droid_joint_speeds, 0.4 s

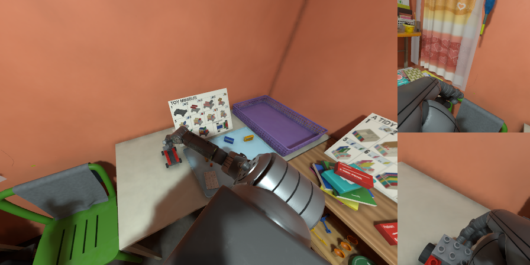R joints 18 34 -13 81 29 -53 38, 587 -344 804, 13 27 -96, 91 -41 1, 27, tips 13 19 104, 20 58 105, 5 58 105, -8 36 47, -19 35 42. L joints -23 67 56 128 89 -65 68, 427 345 1199, 35 -72 -59, -90 -43 -1, 81, tips 13 10 103, 18 -89 104, 3 -89 105, -11 -90 102, -24 -88 86. Torso joints 753. Base. Head -50 44. Camera 105 -62 1427, 47 -55 -69, -76 -65 0

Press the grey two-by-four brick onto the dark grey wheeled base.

[-0.03, -0.03, 0.00, -0.03, -0.07, 0.08, 0.03, 0.87, 0.007, 0.063, -0.033, -0.004, -0.035, -0.014, -0.002, -0.032, -0.016, 0.000, 0.000, 0.000, 0.002, 0.000, 0.002, 0.00, 0.01, -0.01, 0.00, 0.00, 0.01, 0.00, 0.00, 0.000, 0.000, 0.000, 0.000, 0.000, 0.000, 0.000, 0.000, 0.000, 0.000, 0.000, 0.000, 0.000, 0.000, 0.000, 0.000, 0.000, 0.000, 0.000, 0.00, 0.00]
